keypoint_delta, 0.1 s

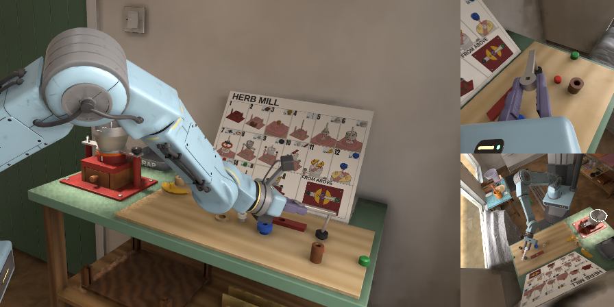R 171 338 715, 90 32 29, 31 -1 -95, 23. Base. Camera 429, 2 30 95, 100 -7 0

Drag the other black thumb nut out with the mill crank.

R497492501506500478492501521 B500500500
